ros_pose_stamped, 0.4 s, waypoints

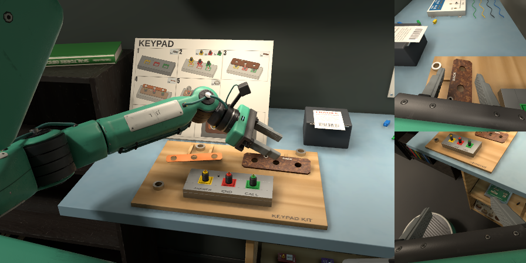R 374 -320 184, 49 54 -68, 72 -69 -4, 110. L 791 -143 73, 14 -86 -49, -98 -4 -20, 57. Camera 0 -205 523, 84 28 -46, 30 -95 -3
right_pose: {position: {x: 0.3743, y: -0.3198, z: 0.1842}, orientation: {x: -0.846, y: -0.353, z: -0.360, w: 0.172}}
right_gripper: {position: 0.1100}
left_pose: {position: {x: 0.7914, y: -0.1425, z: 0.0729}, orientation: {x: 0.587, y: -0.633, z: 0.419, w: 0.281}}
left_gripper: {position: 0.0571}

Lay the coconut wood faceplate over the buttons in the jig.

right_pose: {position: {x: 0.3744, y: -0.3195, z: 0.1842}, orientation: {x: -0.846, y: -0.353, z: -0.361, w: 0.171}}
left_pose: {position: {x: 0.7924, y: -0.1419, z: 0.0334}, orientation: {x: 0.588, y: -0.633, z: 0.419, w: 0.280}}
